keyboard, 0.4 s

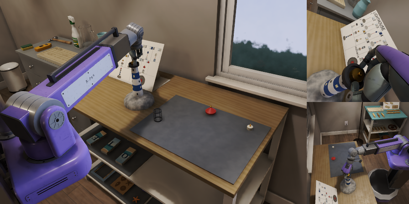R -147 518 1195, 1 100 0, -19 1 98, 17, tips 17 22 104, 17 73 105, 6 36 86, -9 31 78, -18 32 70. Camera 1565, -5 54 84, 100 9 0

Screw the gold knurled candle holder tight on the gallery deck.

> r1 w1 q16 x1
